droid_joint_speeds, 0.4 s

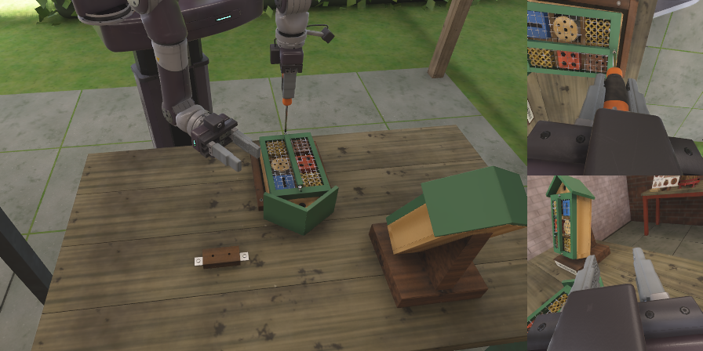R joints -15 41 81 62 0 -91 0, 505 -69 219, 96 26 -4, 26 -97 0, 46. L joints -10 17 38 110 0 16 -107, 356 136 234, -1 0 -100, -89 46 1, 27. Torso joints 872. Base. Camera 1026 -342 763, -60 36 -71, 52 86 0

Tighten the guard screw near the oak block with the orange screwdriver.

[0.00, 0.00, 0.00, 0.00, 0.00, 0.00, 0.00, 0.52, 0.03, 0.02, -0.02, 0.00, 0.05, 0.00, -2.03, 0.81, 0.000, 0.000, 0.000, 0.000]
